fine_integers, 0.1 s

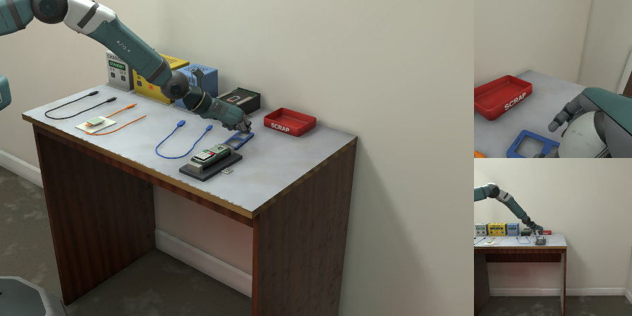R 612 551 839, -4 60 -80, 100 7 1, 22, tips 15 21 124, 15 73 125, 6 44 74. Base. Camera 1384 -727 1538, -46 76 -47, 85 52 0
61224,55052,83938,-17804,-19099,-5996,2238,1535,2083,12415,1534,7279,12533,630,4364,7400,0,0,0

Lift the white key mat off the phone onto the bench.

61268,53013,86616,-17990,-18964,-6054,1869,1492,2345,12427,1510,7112,12549,530,4364,7400,0,0,-1
